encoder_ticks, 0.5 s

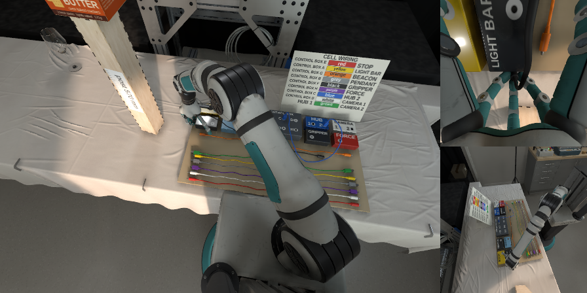R joints -41 61 71 -2 49 -84, 555 423 53, 0 -3 -100, -59 80 -3, 83, tips 0 -118 127, 110 -36 130, 8 11 149, -10 13 147, -10 -6 148. Torso joints 662. Base. Camera 6 200 869, 46 8 -88, 17 -99 0
1581,2739,2859,2027,2607,1090,83,0,-118,127,110,-36,130,8,11,149,-10,13,147,-10,-6,148,662,0,0,2048

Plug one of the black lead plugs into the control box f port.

1597,2608,2918,2024,2684,1129,68,0,-118,127,112,-36,128,-2,0,141,-10,13,147,1,1,141,662,0,0,2048
